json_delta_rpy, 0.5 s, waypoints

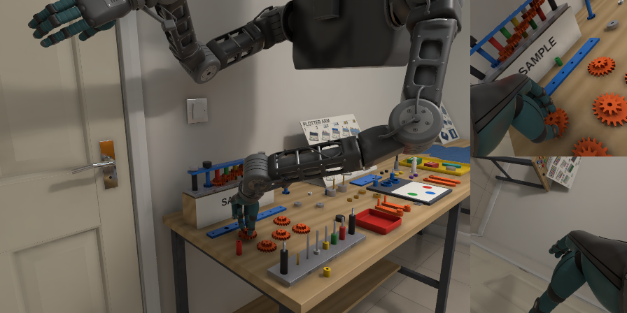R 744 -136 534, 53 -72 -44, 75 64 -15, 96, tips 15 -12 123, 21 106 124, 4 106 125, -13 107 122. L 346 -67 32, 0 0 -100, 34 94 0, 21, tips 15 -27 124, 24 -64 126, 6 -62 124, -10 -41 57. Base. Camera 923 579 451, -62 -75 -23, -77 64 -2

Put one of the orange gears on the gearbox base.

{"right": {"position": {"x": 0.1, "y": 0.6, "z": -0.3}}, "left": {"position": {"x": -7.6, "y": 80.5, "z": 40.2}, "rotation": {"roll": 0.0, "pitch": 0.1, "yaw": 0.0}, "grip": 0.06, "thumb": {"thumb_x": 0.8, "thumb_y": -9.4, "thumb_z": -2.2}, "index": {"index_x": -1.3, "index_y": 6.7, "index_z": -1.7}, "middle": {"middle_x": 0.0, "middle_y": 2.6, "middle_z": -1.0}, "ring": {"ring_x": 0.0, "ring_y": -0.9, "ring_z": -1.7}}, "base": {"forward": -0.1, "left": -0.1, "turn_left": 0.0}}
